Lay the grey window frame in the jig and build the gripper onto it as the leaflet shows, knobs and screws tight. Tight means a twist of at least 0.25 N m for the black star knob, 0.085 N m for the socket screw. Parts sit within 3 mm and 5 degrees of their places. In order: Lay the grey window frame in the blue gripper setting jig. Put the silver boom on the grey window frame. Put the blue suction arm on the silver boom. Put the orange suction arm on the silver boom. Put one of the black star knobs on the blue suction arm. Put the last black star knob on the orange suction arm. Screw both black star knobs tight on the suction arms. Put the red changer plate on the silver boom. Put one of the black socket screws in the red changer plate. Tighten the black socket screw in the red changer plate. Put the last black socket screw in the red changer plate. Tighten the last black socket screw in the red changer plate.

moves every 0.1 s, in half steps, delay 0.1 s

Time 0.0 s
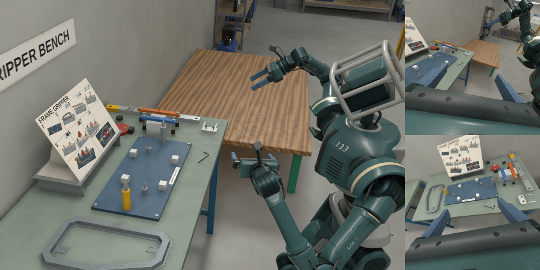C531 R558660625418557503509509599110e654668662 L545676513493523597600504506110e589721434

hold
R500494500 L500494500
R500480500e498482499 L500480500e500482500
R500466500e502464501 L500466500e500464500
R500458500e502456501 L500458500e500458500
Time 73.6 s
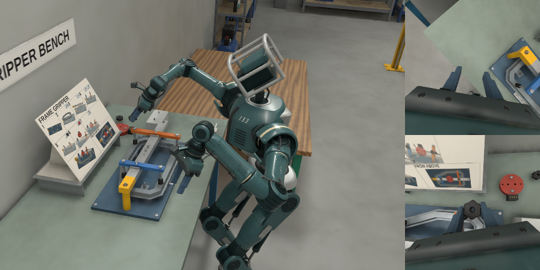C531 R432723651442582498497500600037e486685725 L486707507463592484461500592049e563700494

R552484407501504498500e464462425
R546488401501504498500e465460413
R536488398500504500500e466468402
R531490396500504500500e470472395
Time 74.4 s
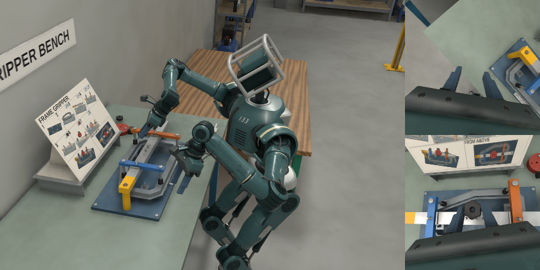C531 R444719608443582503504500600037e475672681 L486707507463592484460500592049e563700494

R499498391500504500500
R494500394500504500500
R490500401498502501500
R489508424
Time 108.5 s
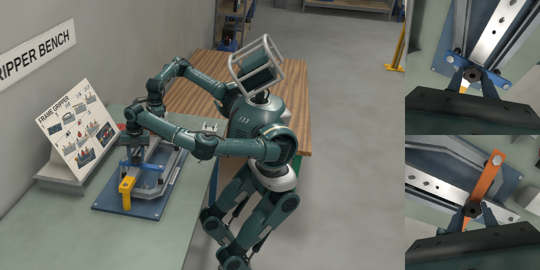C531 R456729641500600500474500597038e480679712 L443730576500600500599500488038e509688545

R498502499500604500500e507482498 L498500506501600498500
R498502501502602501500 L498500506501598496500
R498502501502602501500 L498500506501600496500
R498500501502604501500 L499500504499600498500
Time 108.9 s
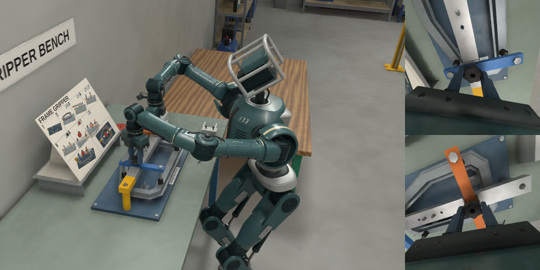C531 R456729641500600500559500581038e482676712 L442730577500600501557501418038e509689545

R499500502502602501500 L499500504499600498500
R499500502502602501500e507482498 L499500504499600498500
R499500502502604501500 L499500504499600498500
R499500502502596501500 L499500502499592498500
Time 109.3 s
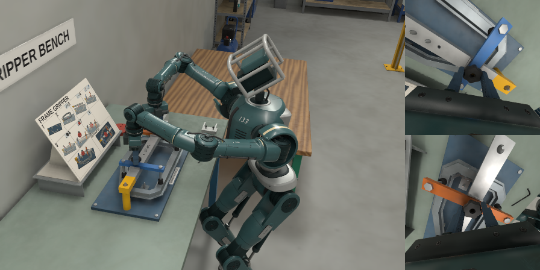C531 R456729641500600500599500517038e483672712 L442730577500600501488501401038e508689545

R499500502502560501500 L499500502498558499500
L499500502498522499500
hold
hold
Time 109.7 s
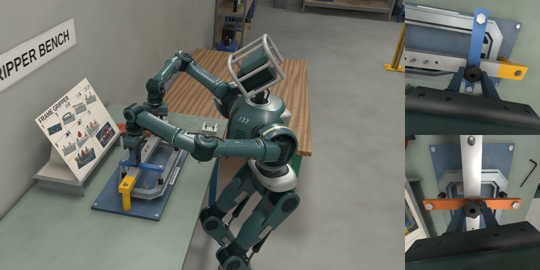C531 R456729641500600500600500500038e483671711 L442730577501600501471501404038e508690546

R499500502500500500514 L499500502498500501514
R499500502500500500512 L499500502498500501512
hold
hold
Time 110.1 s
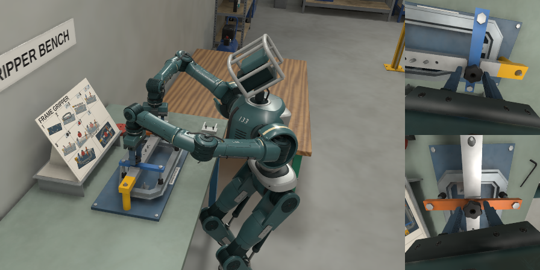C531 R456729641500600500600500500052e483672712 L442730577500600500471500404050e508689546

R501500498500494500500 L500500500500494500500
R500500500500456500500 L500500500500456500500
R500500500500414500500e496508501 L500500500500416500500
R498500499500398500500 L500500500500398500500
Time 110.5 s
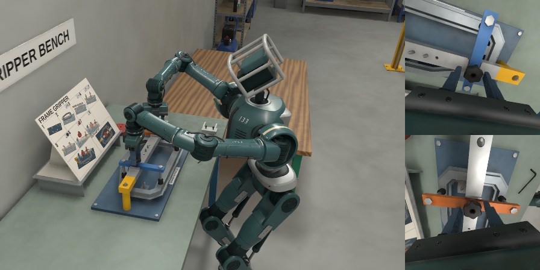C531 R456729641500600500595500532050e483673712 L442730577500600500503500400050e508689546

R500500500500396500500 L500500500499394502500
R500502500501394498500 L500500500499394502500
R500502500500394500500 L500500500499394502500
R500500500500394500500e498508501 L501500498499394502500
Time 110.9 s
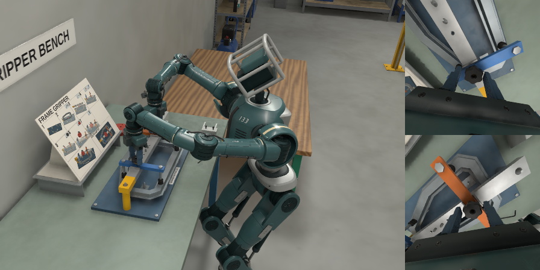C531 R456729641500600500543500590050e481676712 L442730577500600500574500433050e508689546

R500500500500394500500 L500500500499394502500
R500500500498396499500 L500500500501396502500
R500500500498396499500 L500500500502396501500
R500500500500394500500 L501500498500394500500
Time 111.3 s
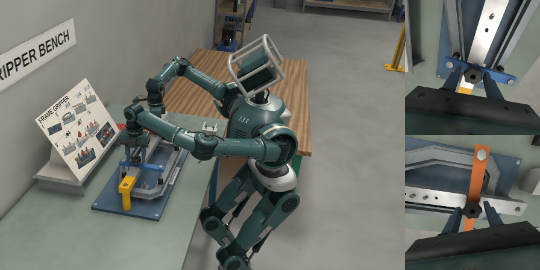C531 R456729641500600500465500594050e480679712 L442730577500600501600500507050e509689546

R500500500500394500500e496508499 L500500500499394502500
R500500500500394500500 L500500500499394502500
R500500500500394500500 L500500500500394500500
R500500500500394500500 L500500500500394500500
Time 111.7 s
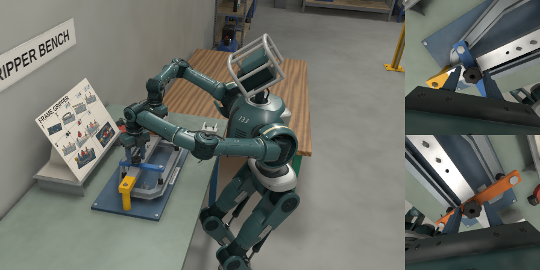C531 R456729641500600500408500539050e479682712 L442730577500600500564499577050e509688546

R500500500501396498500e498506499 L500500500499396502500
R500500500501394498500 L500500500499394502500
R501500498498394499500 L500500500499394502500
R500500500498394499500 L500500500499394502500
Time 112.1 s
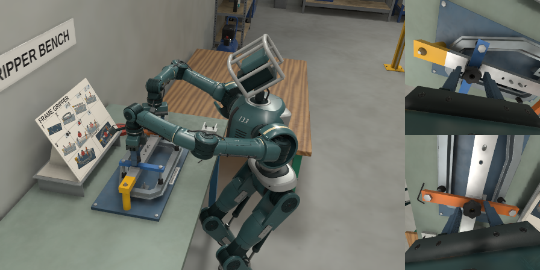C531 R456729641500600500413500451050e479684712 L442730577500600500479500598050e509688546

R500500500500394500500e498510501 L500500500499394502500
R500500500500396500500 L500500500499396502500
R500500500500396500500 L500500500500396500500
R500500500500394500500e498506499 L500500500500394500500
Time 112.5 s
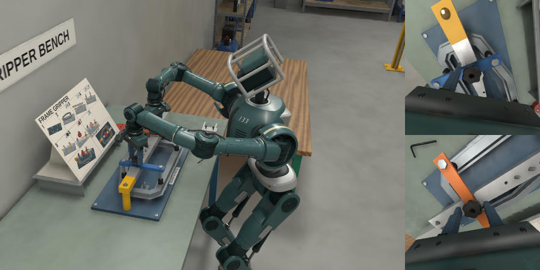C531 R456729641500600500474500403050e478687712 L442730577501600500415500552050e509687546

R500500500501394498500 L500500500499394502500
R500500500501394498500 L500500500499394502500e504488499
R500502500498402499500 L500500500500402500500
R500500500498440499500 L500500500500440500500
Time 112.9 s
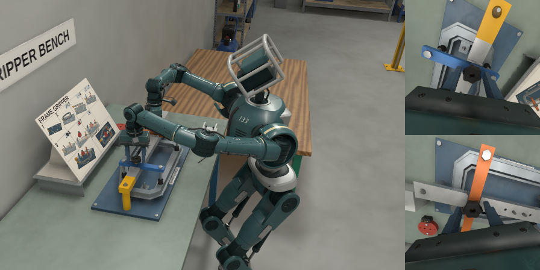C531 R456729641500600500541500409050e477689712 L442730577500600500401500487050e509685546

R500500500500478500500 L500500500500478500500
hold
R500500500500500500460 L500500500500502500460
R500500500500502500460 L499500502500502500460
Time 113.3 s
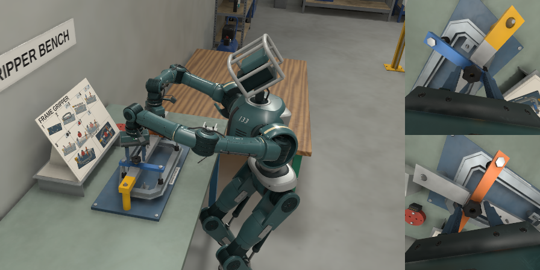C531 R456729641500600500550500413050e477689712 L442730577501600500403501477050e509685546

R500500500500502500460 L500500500500500500460
R500500500500500500460 L500500500500500500460
L498500499499500502490
L498500499499500502490
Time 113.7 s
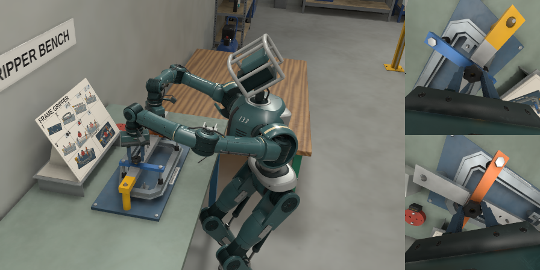C531 R456729641500600500550500413038e477689712 L443730577500600500403501478039e509685546

L498500499500500500490
hold
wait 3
R500500500500544500500 L498500499500544500500
R500500500502590501500e504486501 L498500499500590500500
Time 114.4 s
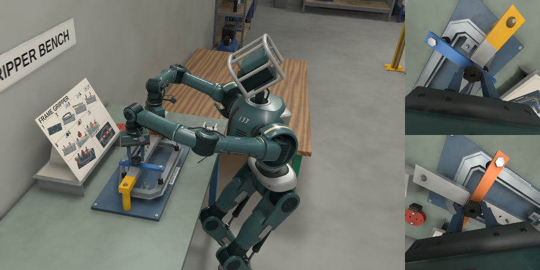C531 R456729641500600500528500404038e477689712 L443730577501600500400501500038e509685546

R500500500502606501500 L498500499500606500500
R500500500502606501500 L498500499501606498500
R500500500502604501500 L496500499501606498500
R500500500502604501500e504486501 L496500499501608498500
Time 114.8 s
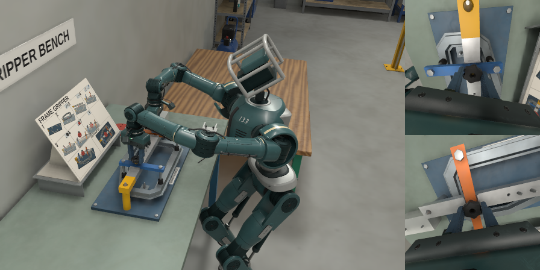C531 R456729641500600500450500413038e478687712 L443730577500600500431500572038e509686545

R500500500502606501500 L496500501501608498500
R500500500502606501500 L496500501500606500500
R500500500500606500500 L496500501500606500500
R500500500500606500500e504484499 L496500501500608500500
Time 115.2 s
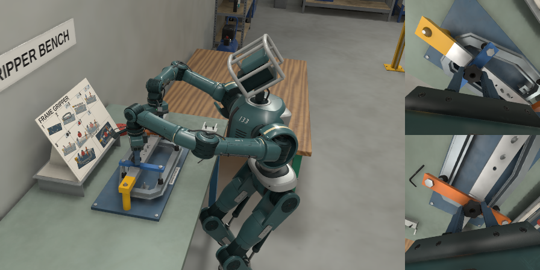C531 R456729641500600500403500476038e479685712 L443730577501600501504499600038e509687545

R500500500500606500500 L495500503500608500500
R500500500500606500500 L495500503500608500500
R498500499500606500500 L494500505500606500500
R498500499500606500500e504486499 L494500505500606500500
